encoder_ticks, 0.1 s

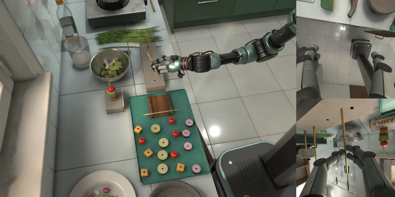R joints -5 23 106 -29 -53 -33, 566 -468 144, 74 -55 -38, 59 80 0, 1, tips 0 -10 146, 12 8 147, -12 8 147. L joints -21 136 122 -59 49 -61, 411 362 278, 0 0 -100, 0 -100 0, 126, tips 0 75 145, 12 -74 147, -12 -74 147. Torso joints 775. Base. Camera 768 300 1014, -12 -55 -82, -97 25 -3
1993,2309,3252,1722,1449,1675,1,0,-10,146,12,8,147,-12,8,147,1810,3598,3435,1373,2603,1355,126,0,75,145,12,-74,147,-12,-74,147,775,0,0,2048

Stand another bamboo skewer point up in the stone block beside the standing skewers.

1985,2288,3201,1530,1503,1822,0,0,-4,143,12,3,145,-12,3,145,1809,3598,3435,1374,2602,1355,126,0,75,145,12,-74,147,-12,-74,147,775,0,0,2048
